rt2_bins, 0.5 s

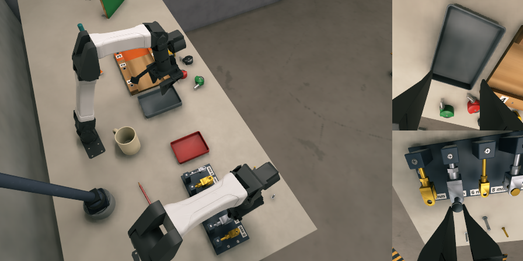R 356 -287 919, 9 0 -100, 4 100 0, 17. L 398 292 931, 2 0 -100, -4 100 0, 75. Camera 178 -439 1779, 24 47 -85, 85 -52 -4

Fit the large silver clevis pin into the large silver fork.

0 128 128 113 127 127 128 204 128 128 128 128 128 128 0
